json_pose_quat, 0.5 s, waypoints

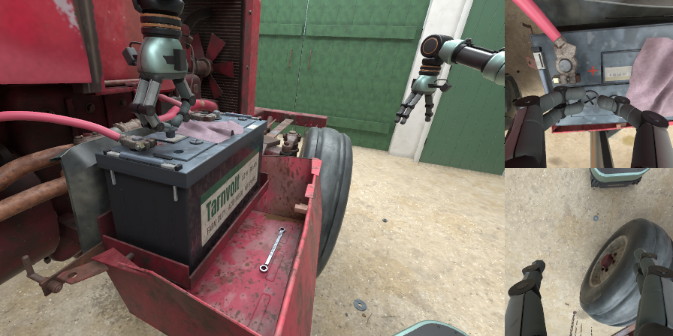R 544 -237 843, 0 0 -100, 0 100 0, 126, tips 0 -75 146, 12 74 147, -12 74 147. L 411 626 883, 0 0 -100, 63 -78 0, 17, tips 0 20 130, 12 -12 131, -12 -15 131. Camera -60 674 1010, 83 -39 -40, -40 -92 6
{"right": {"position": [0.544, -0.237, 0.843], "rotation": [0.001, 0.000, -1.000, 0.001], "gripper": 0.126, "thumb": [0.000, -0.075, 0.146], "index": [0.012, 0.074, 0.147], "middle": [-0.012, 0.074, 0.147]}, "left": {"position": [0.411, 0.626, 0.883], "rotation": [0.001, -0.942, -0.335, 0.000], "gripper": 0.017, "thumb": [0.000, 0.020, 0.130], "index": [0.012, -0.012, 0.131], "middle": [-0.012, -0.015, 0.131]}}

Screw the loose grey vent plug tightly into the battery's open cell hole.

{"left": {"position": [0.380, 0.616, 0.880], "rotation": [-0.002, -0.782, -0.624, 0.003], "gripper": 0.002, "thumb": [0.000, 0.012, 0.126], "index": [0.012, -0.007, 0.128], "middle": [-0.012, -0.008, 0.128]}}
